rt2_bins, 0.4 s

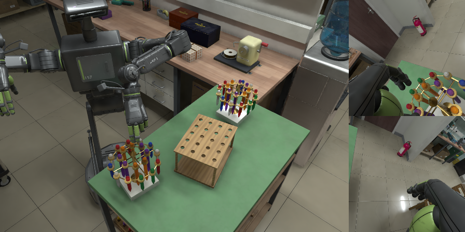R 397 -299 414, -1 1 -100, 100 0 -1, 96, tips 15 -12 123, 21 106 124, 4 106 125, -13 107 122, -28 104 102. L 566 114 309, 1 -1 -100, -100 1 -1, 52, tips 15 -13 124, 24 -80 126, 6 -80 125, -10 -40 66, -21 -39 60. Base. Camera 1297 84 1067, -71 18 -68, 25 97 0

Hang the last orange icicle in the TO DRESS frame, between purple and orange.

0 128 128 128 128 128 128 0 128 128 128 128 128 128 128 128 128 128 128 128 128 128 128 103 134 137 128 128 128 117 128 128 128 128 128 128 128 128 128 128 128 128 128 128 128 128 128 128
